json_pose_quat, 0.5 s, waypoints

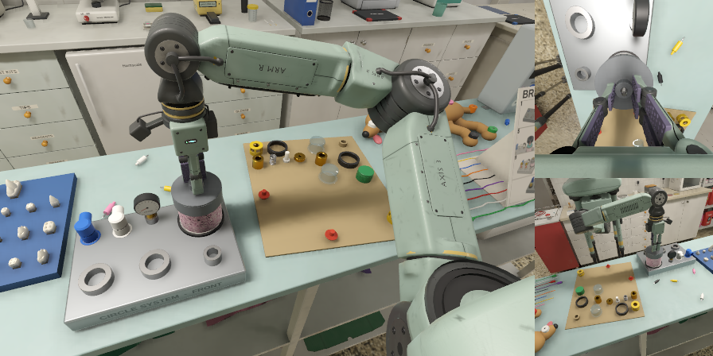R 609 253 162, 0 0 -100, 100 4 0, 26. Base. Camera 192 255 558, 68 -24 -69, -28 -96 5
{"arm": {"position": [0.609, 0.253, 0.162], "rotation": [0.000, 0.692, 0.722, 0.000], "gripper": 0.026}, "base": [0.000, 0.000, 0.000]}

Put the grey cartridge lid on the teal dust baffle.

{"arm": {"position": [0.609, 0.253, 0.160], "gripper": 0.037}}
